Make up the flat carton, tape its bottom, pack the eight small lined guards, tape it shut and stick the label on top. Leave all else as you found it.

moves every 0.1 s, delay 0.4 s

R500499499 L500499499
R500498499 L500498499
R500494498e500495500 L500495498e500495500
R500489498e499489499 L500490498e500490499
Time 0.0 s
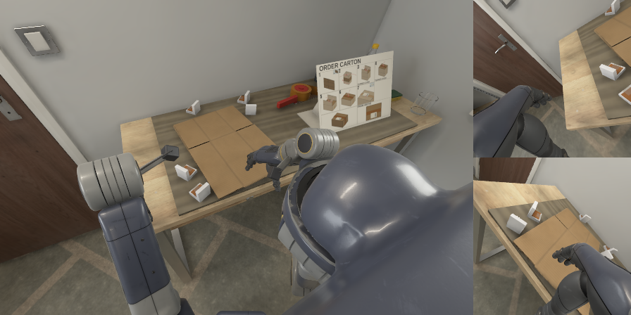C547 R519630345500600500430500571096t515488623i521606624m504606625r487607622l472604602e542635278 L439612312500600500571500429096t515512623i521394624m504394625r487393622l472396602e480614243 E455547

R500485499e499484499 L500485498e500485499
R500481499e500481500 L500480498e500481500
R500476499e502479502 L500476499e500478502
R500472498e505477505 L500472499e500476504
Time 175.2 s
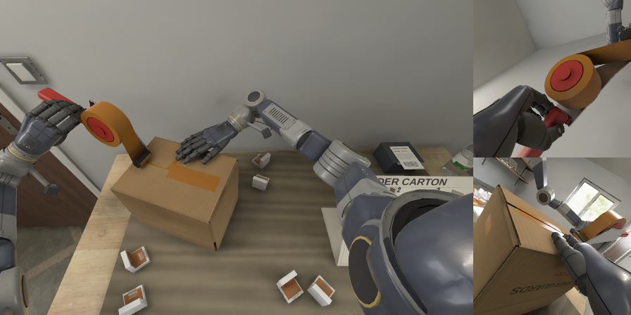C550 R478632352463590477425456450030t556604575i527644596m504654601r482645597l460623585e560596320 L396589356538501593435571526014t521465623i521433626m505438625r488445620l473441609e398606254 E480550

L497500501503500508500
Rl500501497 L498499501503500509500
Rt501500500m501491509l500502497 L498500501503500509500
Rt501500500r500496505 L498500500502500507500
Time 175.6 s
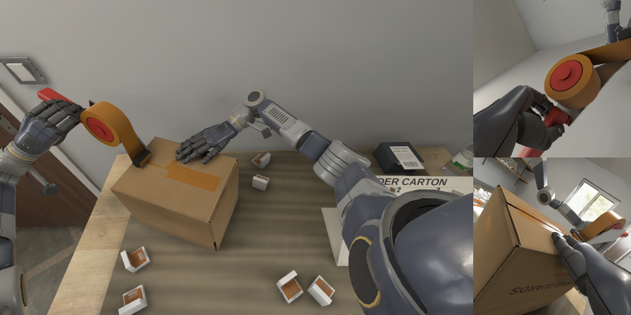C550 R477632352463590477425456450030t556604575i527643597m504653602r482645597l460622587e560596320 L396589356538501593433569527014t522465623i521433626m505438625r488445620l473441609e397605255 E480550

Rt500500501l500502496 L500500500501500504500i500532486r500502499l500501500
Rt501500500r500496504l500501496
Rm501490510l500502496
Rt502499500l500500498
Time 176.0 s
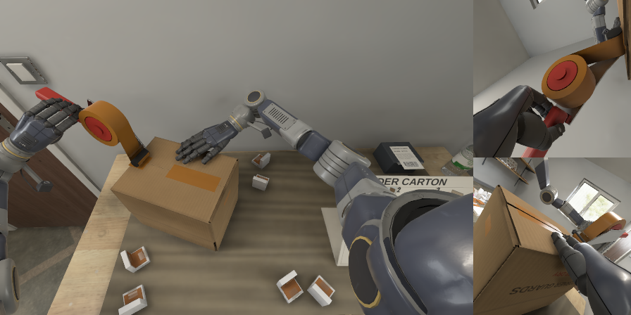C550 R477632352463590477425456450030t556604575i527643597m504653602r482644597l460622587e560596320 L394589357538501593426561529014t523464623i520432626m505439625r489447619l473441609e396601257 E480550

Rl500500501 L498500499
Rt499500501r500496505l500498503 L494501498501500501500
Rl500499502 L493501497501500499500
Rm501490509 L494501498499500494500
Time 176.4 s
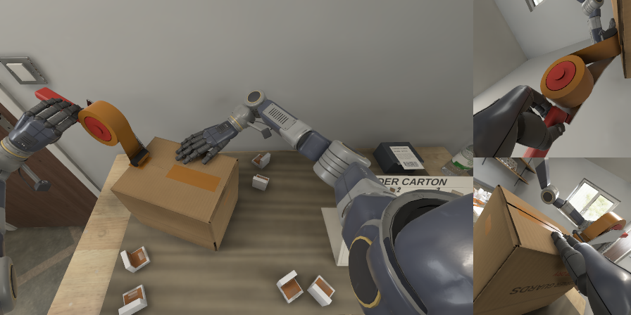C550 R478632352463590477425456450030t556604574i527643597m504654602r482645597l460623585e560596320 L394589357538502593425559529013t523464623i518432626m505439625r489447619l473441609e395600257 E480550

Rt500500501r501496505 L495501499497499491500
Rt501499501 L496500500495499488500
Rt499500501m501489510r501496504 L497499500494499486500m500509496l500499500
Rt498500501m501489511r500497504 L498499500494499486500
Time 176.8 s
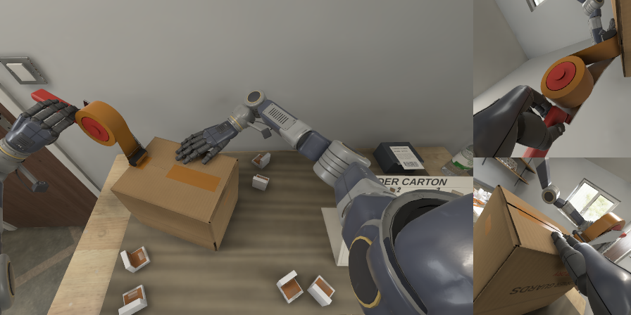C550 R478632352463590476425456450030t556604574i527644597m504654602r482645597l460622585e560596320 L391589356538501593425560530013t523464623i518432626m505439625r488447619l473441609e395599258 E480550

Rt499500501m501490510r500497503 L498500500494499486500i500530487r501506497
Rt501499500 L498499501494500485500
Rt500500501m501489511 L498499501494500485500i499527489l500501500
Rr500496504 L499500501494499486500i496523490
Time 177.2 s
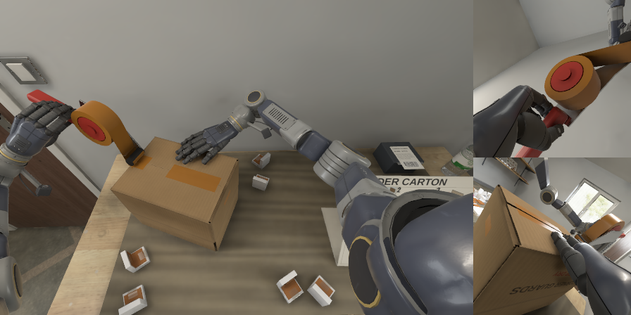C550 R478632352463590477425456450030t557604574i527643597m504653602r482645598l460623585e560596320 L389590356536501593437574524014t520465623i519433626m505438625r488444620l473441609e397602257 E480550

Rm501488512 L499500500494499486500i495517493r501510496l496502500
Rm501489511 L497498500495499486500t503452476i496507497m500505498r501511495l496506499e512512499
Rr500496504 L497501501496499489500i497509496
L496503502498500494500i498511495r501510496l498503499
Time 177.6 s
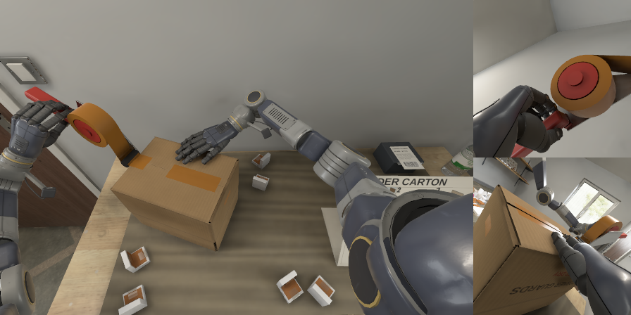C550 R478632352463590476425456450030t556604574i527644597m504653601r482645597l460623585e560596320 L388590357536502593456588516016t514470624i526440624m505439625r488440621l473440609e400607255 E480550

Rt499500500 L495504502499500497500t505453477r500509496l499503499
L495504501t506453477i499512495l500503499
Rr501496505 L495504501499500499500t508453477l500505499
Rt499500501 L496504502l500506499
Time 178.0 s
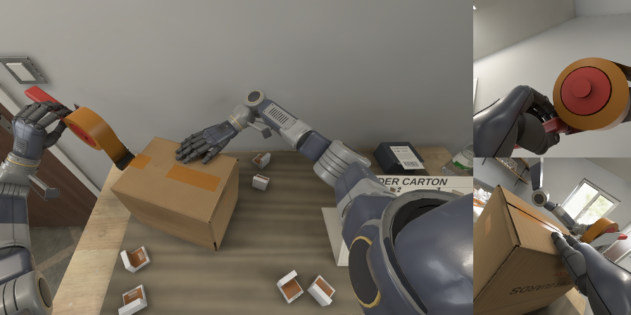C550 R478632352463590476425456450030t556604574i527643597m504653602r482645597l460623585e560596320 L386590357535502594473596508016t507473624i521444623m505440624r489439620l469437610e404612253 E480550

Rt500500501 L497504502499500499500t509453477
Rt498500501m501489511 L497505501t510453477
Rt499500501 L497503500r501509496
Lt510453476
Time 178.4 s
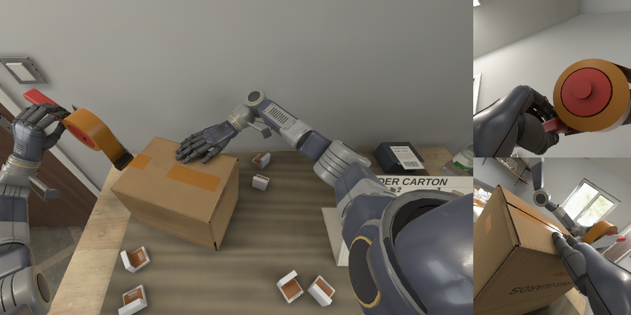C550 R478632352463590476425456450029t555604574i527643597m504653602r482645597l460623585e560596320 L384593358535502594475597507015t506473624i520444623m505440624r488438620l470435610e403610255 E480550

Lt510453476l501505499
Rt500499500r500496504 Lt511453476
Rt501499500m501489512 Lt511453476
Rt501500500 L500501499499499497500t511453476
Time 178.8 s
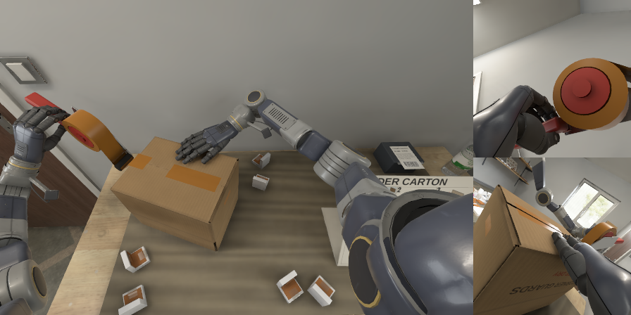C550 R478632352463590477425456450029t555604574i527643597m504653602r483645597l460623585e560596320 L382595359535502594476597507016t507473624i520444623m505440624r488438620l470437610e402607257 E480550

Rt499500501 L500505498497497494500t511453476
Rt499500501m501487513 L499509496496495493500
Rt500500501m501486513 L499509496495495493500
L500509496495496492500t512453476i500514494r500508497l501504499
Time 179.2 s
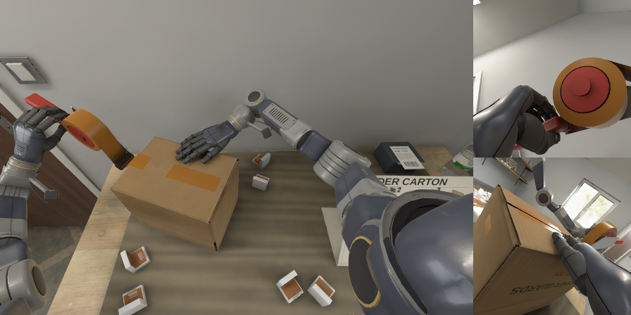C550 R478632352463590477425456450030t555604574i527643597m504654602r482645597l460623585e560596320 L382595359535502594475597507016t509472624i520443624m505440624r488438620l470437609e402607257 E480550

Rt501500500m501487512r500496504 L500509496496495492500
Rt499500500m501489510 L500509497496495492500
Rt498500500m501490510 L500507497496496491500
Rt501499500 L501505498496497490500t512453475l502504499
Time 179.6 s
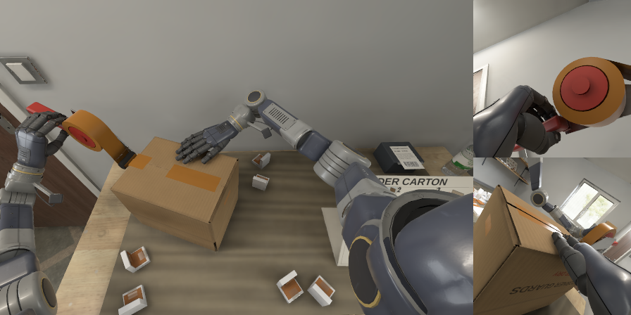C550 R478632352463590477425456450029t555604574i527643597m504654602r482645597l460623585e560596320 L381598358530504595482598502016t510472624i520442624m505440624r488439620l470438609e405614252 E480550

Rm501489510 L503503498496498490500
Rt500500501r500496505 L504502499496499489500
Rt501500501 L503502499496499488500
L503503499497498489500
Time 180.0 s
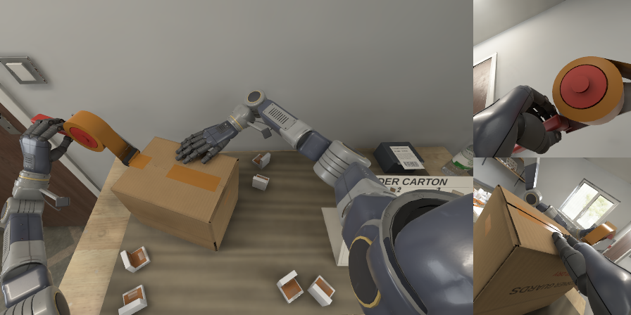C550 R478632352463590476425456450029t554604574i527643597m504653602r482645597l460623585e560596320 L380603357524507597495600494016t511472625i522442624m505440624r488439620l471439609e411620247 E480550

Rt502499500m501489511 L503504499497498491500
Rt502499500m501488511r500496504 L503505499498499494500
L503507499499500497500
L502509499499500498500
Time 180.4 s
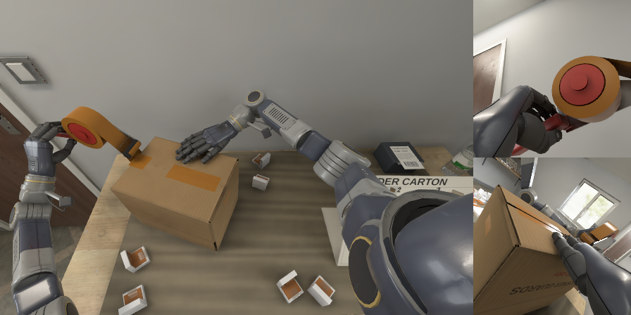C550 R478632352463590476425456450029t555604574i527643597m504653602r482645598l460623585e560596320 L381605356523509597511599488016t513471624i522441624m505439624r488439619l472440609e415624244 E480550

Rm501488512 L502510499t511454475i498517493l502502500
L503509499
L503509499
Rm501489511 L502506499500499499500
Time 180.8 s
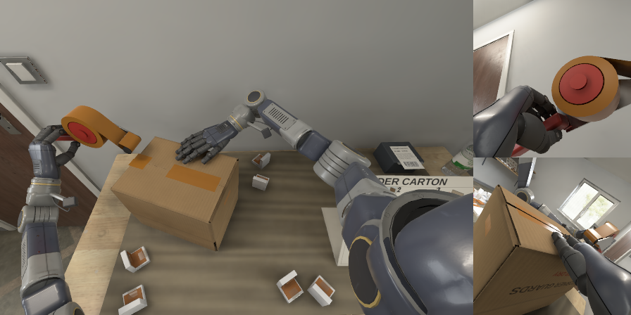C550 R477632352463590476425456450029t555604574i527643597m504653602r482645598l460623585e560596320 L382607356522510597519597486016t513471624i522440624m505439625r488440619l472440609e418626242 E480550

Ri500493508
L501499500
hold
Rt501499501i500492508m501489512
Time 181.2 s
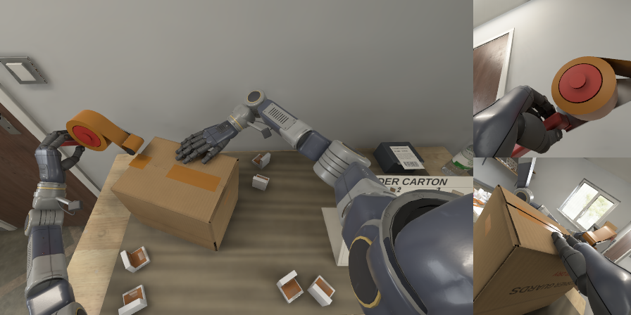C550 R477632352463590476425456450029t556604574i527643597m504653602r482645597l460623585e560596320 L383612356522511597520597485016t514470624i520439625m505439625r488440619l473441609e419626242 E480550

Ri500491508 L502490499501502503500
L505474498504505509500
Ri500492507m501486513 L506462498505507513500
L507459498505507514500t511455475i500519492l500502499
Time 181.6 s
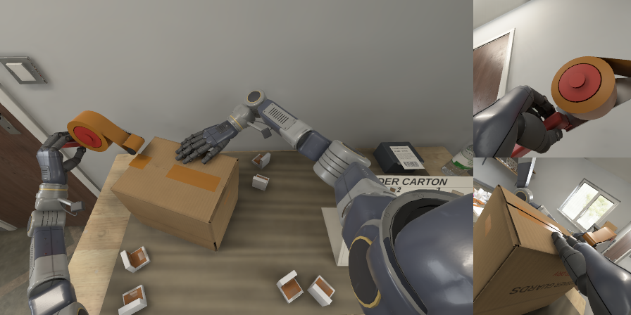C550 R478632352463590476425456450030t556604574i527644597m504653602r482645597l460623585e560596320 L383613355521510597521597485016t514470624i520439625m505439625r488440619l473441609e420626242 E480550

Ri500492508 L509460497505507514500
Ri500491508m501489510 L513463495505507514500
Rt500499500i500491509m501490510 L521466493505505514500e490494499
Rt500499500m501489510 L531470489505502513500
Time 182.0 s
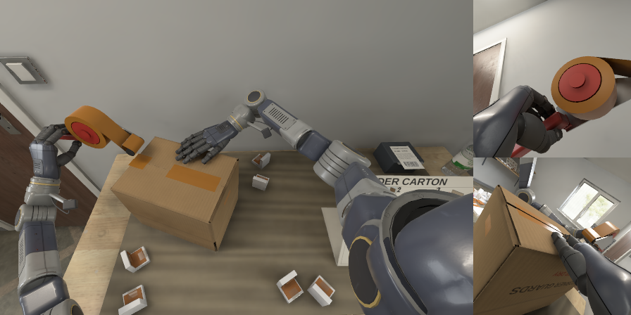C550 R478632352463590476425456450030t556604575i527643597m504653602r482645598l460623585e560596320 L384604355526509596507599489016t514470624i520439625m505439625r488440619l473441609e416624244 E480550

Rt499500500 L539474486504500512500
Ri500492509 L545476485504500512500
R502511499t500501500 L547477484505501512500
Rt500501500i500493508r500497504 L547478484505501512500
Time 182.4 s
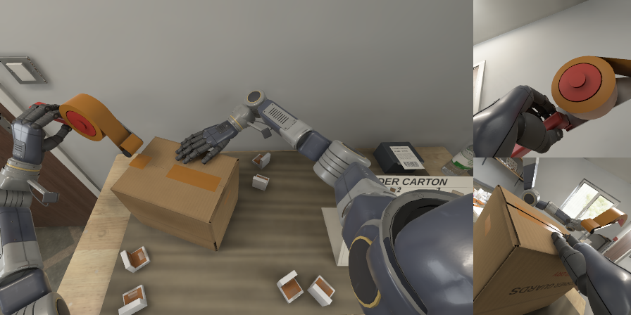C550 R478632352463590476425456450029t556604575i527643597m505653602r482645598l460623585e560596320 L391588353533508594484599497016t515470624i522439625m505439625r488440619l473441608e411621245 E480550

Rt499500500 L546478484504500512500
Rt499500500m501489511 L546478484504500512500e505505492
Rr500496504 L546478484505500512500e502503494
Rt499500501 L546479484505500512500
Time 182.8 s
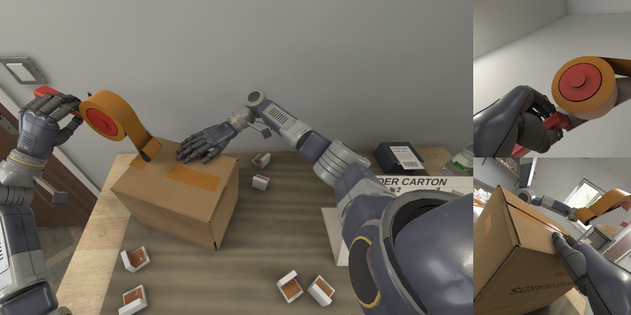C550 R477632352463590476425456450029t555604574i527643597m504653602r482645598l460623585e560596320 L409577347532509594464593504016t516470624i522439625m505439625r488440619l473441608e415625240 E480550

Rt500499501 L547481484504501512500
Ri501492508 L548484483504501511500
Rt499500501 L548488483504500510500
Ri501492507 L549493483503500510500
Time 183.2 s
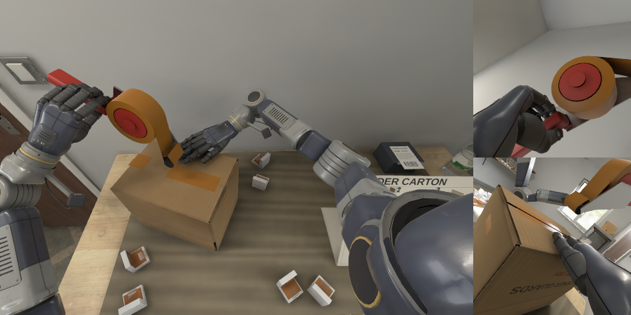C550 R477632352463590476425456450029t554604574i527644597m504654601r482645597l460623585e559596320 L426569341530509595448585509016t516470624i522439625m505439625r488440619l473441608e418628237 E480550

L549497483503501509500
L549499483503501508500
Rt500499500i501492508r501496504 L550499482503500509500
Ri501493508 L550499482504500509500e503500505
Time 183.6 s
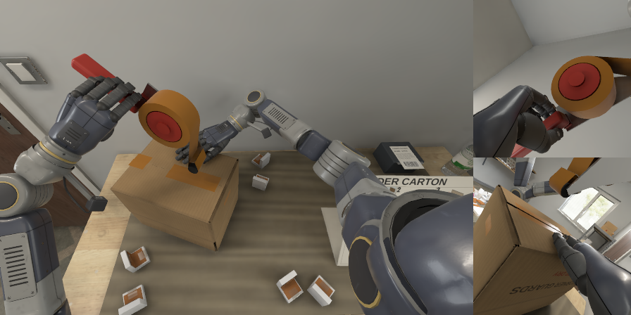C550 R477632352463590477425456450029t554604574i527644597m504653602r482645597l460623585e559596320 L450561333528508596432572514016t516469624i522438625m505439625r488440619l473441608e420628236 E480550

Rt499500500 L550500483504501509500m499507498r501507497l500501500e503499508
Rt500500501i501492509 L549502483503501509500
Rt498501501i501492508 L542507485503500509500
Rt497501501m501489512 L530513488504500510500
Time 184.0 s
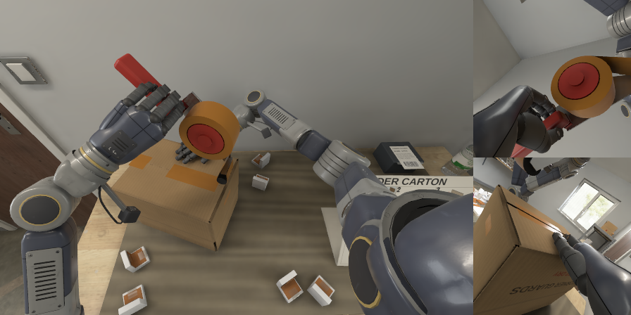C550 R477632352463590477425456450029t554604574i527643596m504654602r482645597l460623585e559596320 L471561326527508596422560517016t517469624i522438625m505439625r488440619l473442608e423630236 E480550

L521519492504500512500t507458477i498523491r500507497l499500500
Rt499500500 L516523494504500512500
Rt500499500m501490511 L515525494504500512500
Rt501499500m501489511 L515525494504500512500
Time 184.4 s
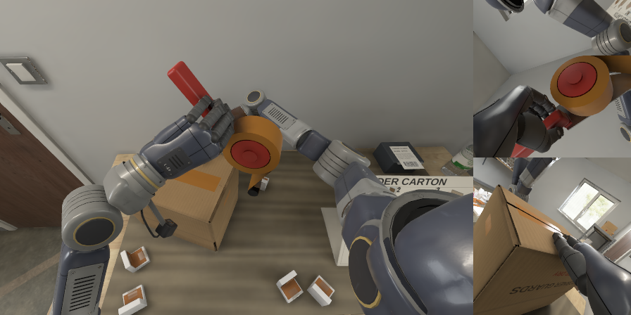C550 R477632352463590477425456450029t553605574i527644597m504654602r482645597l460623585e559596320 L492562319526506596414546521015t518468624i522436625m503438625r489441619l474442608e426630240 E480550

L512519495503501509500t505459477i499525490l500499500
Rt501500501
Rt500500501r500496505 L501501500500500500500
Rm501490510
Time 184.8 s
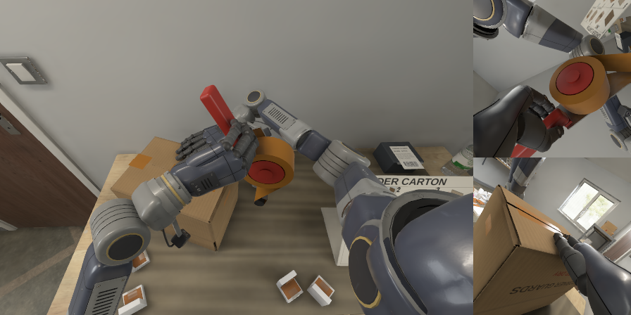C550 R477632352463590477425456450029t551605574i527644597m504654602r482645597l460623585e559596320 L500572316525505597407527523015t519467624i521435626m503438625r488441619l473442608e430632235 E480550

Lt503459478i497524490
Rt500499500m501490509 L497503500501502503500
L494509502503505509500
Rm501488510r501496504 L492513503505507512500t503460478i501526489m501508496
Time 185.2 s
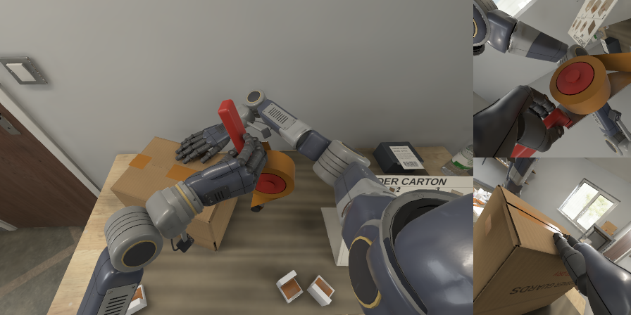C550 R477632352463590477425456450029t552605575i527643597m504654602r482645597l460623585e559596320 L503577315525504597405519524015t519467624i523436626m503438626r488441619l473441608e431632233 E480550

Rt501500500 L492512503506507513500
Rt502500500m501487512 L493509503506505514500
Rt501500500 L494504502506503515500i495523490m501509496l497500500
Rt499500500 L495500501506501515500t501459477i494522491l500501500
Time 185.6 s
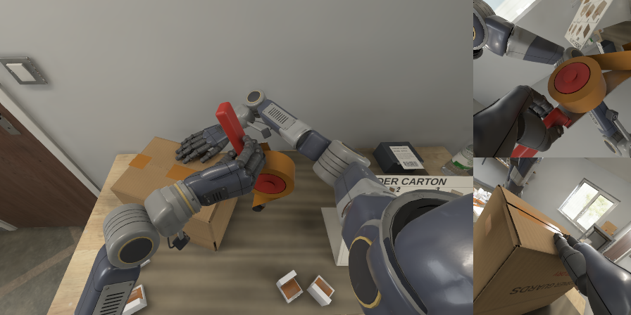C550 R477632352463590477425456450029t551605574i527643597m504654602r482645597l460623585e559596320 L503579315527504596405514526014t519466624i519435626m503438626r488442619l473441608e429632234 E480550

Ri500492509 L495499501506501515500i494524490m501508497
L495499502506501516500t498461478i496527489
L495499502507501516500t496463479i497529488
Rt501500500i501493507 L495499501507501515500
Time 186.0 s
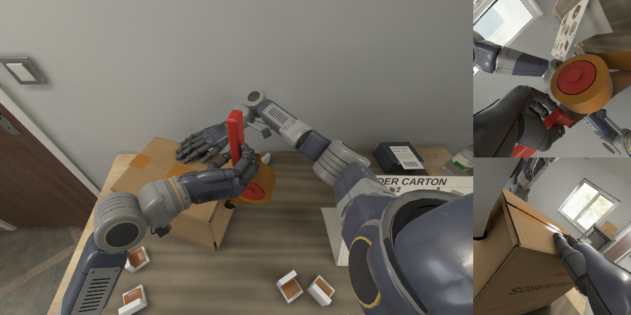C550 R477632352463590477425456450028t552605574i527643597m504653601r483645597l460623585e559596320 L500583317535502594407491535015t521467624i527436625m504438625r488441619l473441608e422629238 E480550

L494500502506500516500t490464480i493528489m500506497r499496503
Rm501488513 L492500503507500517500t484463480i490527490m500502499
Rt499500501i501492508 L493500503507500518500t483464480i493532487r500497503
Rt499500501m501488512r500496505 L495500501505500514500t484467481i498535485r500500501
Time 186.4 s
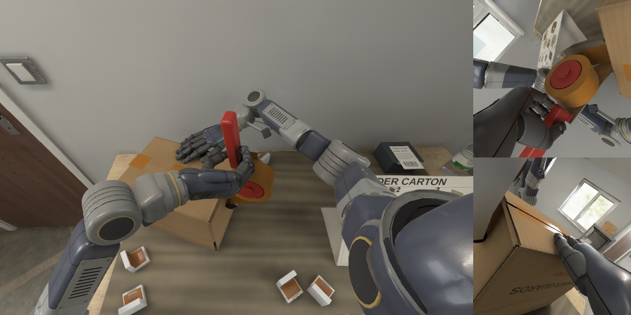C550 R477632352463590477425456450028t551605574i527644597m504653601r482645597l460623585e559596320 L498583317537501593413464535013t529463623i527431626m504440625r489446617l473442609e415623246 E480550

Rm501489512 Lt483468481i502536485m501504498r500502500
Rm501489511 L499499500501500503500
Rm501488512r501497504 L498499500501500502500i502533487r500502500
Rm501484515r501497503 Li502535485r500502500
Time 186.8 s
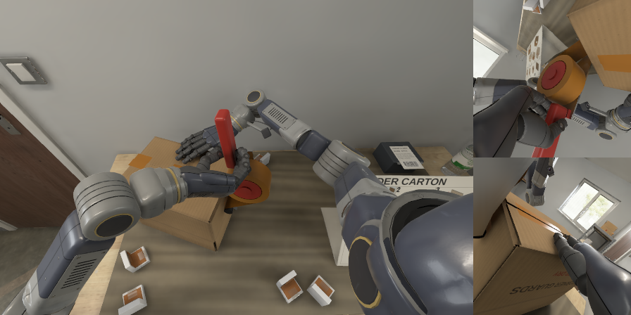C550 R477632352463590477425456450029t552605574i527644597m504654602r482645597l460623585e559596320 L496584318537501593425442531009t530460621i518430626m504442624r488443620l473442608e410617254 E480550

Rt503500500m501489510r501497503 Li502533487
Rt504499500m501490509 L497498502
Rt504499500m501491508 L495495503501500502500i500532488m500502499r500499500
Ri501494506m501491508 L493492504
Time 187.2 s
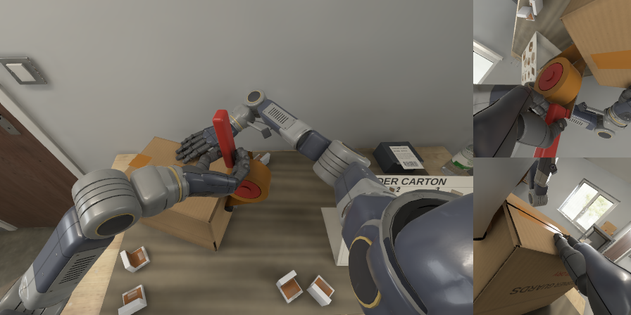C550 R477632352463590477425456450028t551605575i527643597m504653603r482645598l460623585e559596320 L496583318538501593428438530009t530460621i517430626m504442623r488445620l473442608e409615256 E480550

Rm501491507 L491491504501500503500
Rt501500500r501499501 L492492504t480467481r500502500
Ri501494506m501492506r501499500 L492492504502500504500
Rt501500500i501494506r501498500 L492491504
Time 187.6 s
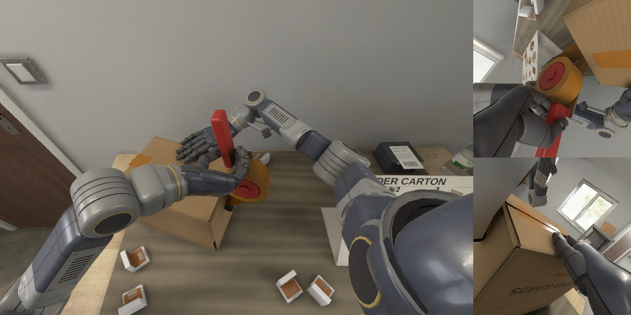C550 R477632352462590477426456450028t555604575i527642598m504652604r482643600l460623585e559596320 L495582318538501592427439531009t533460621i521429626m505443623r488446620l473442608e409614256 E480550

L491491504502500504500m500501500r500496501
Rm501493507r500499499 L491491504502501504500
Rt499500500r500497501 L492491504t478469482m500505497
Rt500500501r500496502 L493493503r500503499
